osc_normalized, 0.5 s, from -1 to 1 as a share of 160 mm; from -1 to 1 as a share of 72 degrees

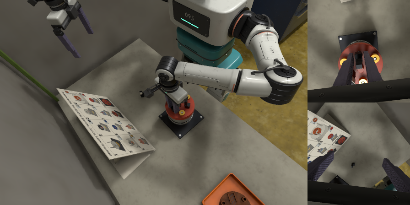R 541 -225 362, 0 0 -100, -82 -58 0, 128. L 429 175 153, 0 0 -100, -4 -100 0, 27. Base. Camera 654 481 866, -22 -47 -86, -74 65 -16

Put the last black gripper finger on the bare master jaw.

[0.000, 0.000, 0.000, 0.000, 0.000, 0.000, -1.00, 0.001, 0.001, 0.149, 0.000, 0.000, 0.000, 0.58, 0.000, 0.000, 0.000]
